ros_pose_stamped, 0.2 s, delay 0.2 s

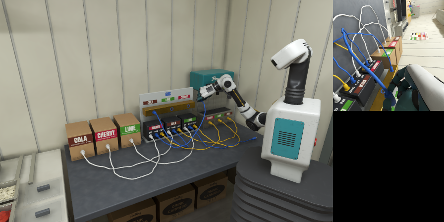R 564 -342 308, 63 -27 -73, 39 92 0, 4, tips 17 33 107, 19 59 108, 7 45 63, -10 43 56, -22 42 51. Base. Camera -40 924 753, 53 -77 -35, -82 -57 0
pose: {position: {x: 0.5639, y: -0.3424, z: 0.3076}, orientation: {x: 0.183, y: 0.911, z: -0.074, w: 0.363}}
gripper: {position: 0.0042}
thumb: {thumb_x: 0.0174, thumb_y: 0.0328, thumb_z: 0.1066}
index: {index_x: 0.0186, index_y: 0.0590, index_z: 0.1085}
middle: {middle_x: 0.0066, middle_y: 0.0450, middle_z: 0.0629}
ring: {ring_x: -0.0102, ring_y: 0.0431, ring_z: 0.0555}
little: {little_x: -0.0225, little_y: 0.0416, little_z: 0.0510}
base: {forward: 0.0000, left: 0.0000, turn_left: 0.000}

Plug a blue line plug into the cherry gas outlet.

pose: {position: {x: 0.5769, y: -0.3523, z: 0.2947}, orientation: {x: 0.186, y: 0.912, z: -0.077, w: 0.359}}
gripper: {position: 0.0000}
thumb: {thumb_x: 0.0174, thumb_y: 0.0399, thumb_z: 0.1034}
index: {index_x: 0.0201, index_y: 0.0501, index_z: 0.1034}
middle: {middle_x: 0.0066, middle_y: 0.0450, middle_z: 0.0630}
ring: {ring_x: -0.0103, ring_y: 0.0433, ring_z: 0.0553}
little: {little_x: -0.0216, little_y: 0.0420, little_z: 0.0506}
base: {forward: -0.0001, left: -0.0001, turn_left: 0.000}
